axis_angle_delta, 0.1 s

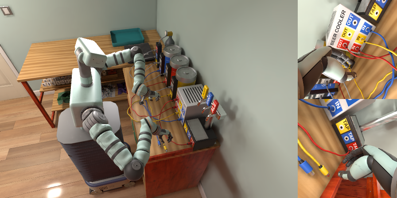R 447 -276 91, 8 -31 -95, 100 5 6, 20, tips 13 23 104, 20 56 105, 5 56 105. L 444 13 176, 7 32 -94, -100 5 -6, 21, tips 13 -23 104, 20 -56 105, 5 -56 105. Base. Camera 212 -847 1114, 15 67 -72, 97 -23 -1

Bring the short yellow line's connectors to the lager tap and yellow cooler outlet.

right position: -0.1 0.0 -1.1; rotation: -0.08 0.08 -0.99 1.5; gripper: 2.1; thumb: 0.0 0.0 0.0; index: 0.0 0.0 -0.1; middle: 0.0 0.1 0.0
left position: -0.1 0.0 -0.8; rotation: -0.20 0.03 0.98 2.0; gripper: 2.0; thumb: 0.0 0.0 0.0; middle: 0.0 0.0 0.0
